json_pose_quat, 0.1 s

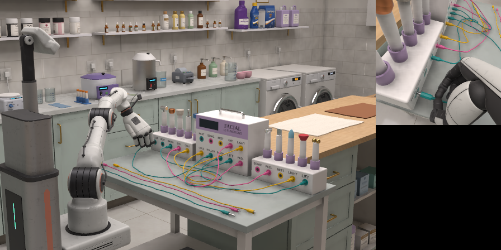R 708 402 40, 40 19 -90, -7 -97 -24, 0, tips 25 56 155, 27 75 158, 9 62 105, -14 57 93, -31 55 84. Base. Camera -1011 -1597 746, 69 69 -22, 70 -71 0
{"arm": {"position": [0.708, 0.402, 0.040], "rotation": [0.110, -0.972, 0.057, -0.198], "gripper": 0.000, "thumb": [0.025, 0.056, 0.155], "index": [0.027, 0.075, 0.158], "middle": [0.009, 0.062, 0.105], "ring": [-0.014, 0.057, 0.093], "little": [-0.031, 0.055, 0.084]}, "base": [0.000, 0.000, 0.000]}

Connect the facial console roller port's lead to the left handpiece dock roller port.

{"arm": {"position": [0.716, 0.401, 0.041], "thumb": [0.025, 0.064, 0.150], "index": [0.028, 0.065, 0.152], "middle": [0.009, 0.061, 0.100], "ring": [-0.014, 0.057, 0.090], "little": [-0.029, 0.056, 0.080]}}
